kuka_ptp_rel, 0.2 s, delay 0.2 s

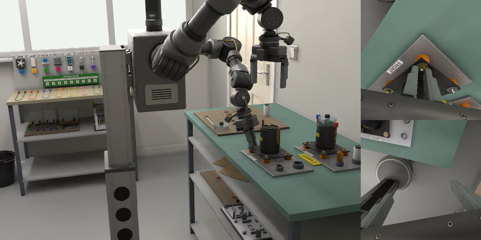R joints -28 139 49 131 -65 36 141, 389 -301 392, 0 0 -100, 50 -87 0, 110. L joints 86 14 -119 109 -46 -25 -56, 465 42 48, 20 -27 -94, 80 60 0, 12. Torso joints 833. Base. Camera -136 -1605 666, 16 95 -28, 98 -18 -3

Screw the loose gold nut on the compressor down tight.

R: PTP_REL {A1 0.05, A2 -0.08, A3 -0.02, A4 0.05, A5 -0.02, A6 -0.01, A7 -0.03}
L: PTP_REL {A1 -0.94, A2 -2.17, A3 1.41, A4 0.97, A5 -5.72, A6 -5.85, A7 18.61}
L: GRIP(29.2)
